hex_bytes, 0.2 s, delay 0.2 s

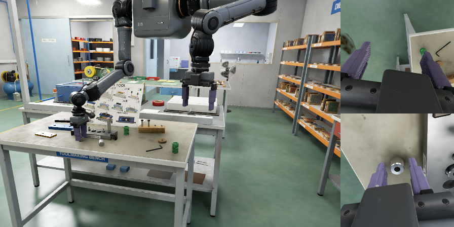R -470 438 1094, 1 100 0, 21 0 98, 42. L 107 176 784, 0 100 0, -85 0 52, 94. Base. Camera 463, 1 26 97, 100 -2 0

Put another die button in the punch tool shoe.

800800800800800800F93800800800800800800000800800800
